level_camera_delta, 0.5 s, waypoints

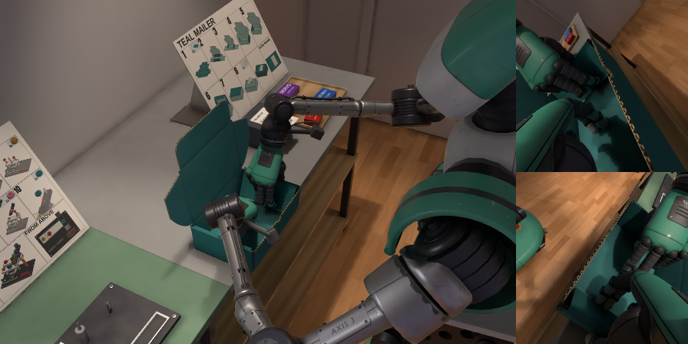R 29 857 940, 14 96 24, -46 28 -85, 40, tips 15 22 124, 24 77 125, 6 77 125, -10 40 63, -21 40 57. L -57 876 820, -21 97 14, -42 4 -91, 60, tips 15 -10 124, 24 -84 126, 6 -85 125, -10 -40 64, -21 -39 58. Base. Camera 1635, -1 64 77, 100 1 0

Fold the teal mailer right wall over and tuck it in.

R500500500500500500499t500500500i500500500m500499500r500500500l500500500 L500517495497500499501t500501500i500500500m500500500r500500500l500500500 B500500500
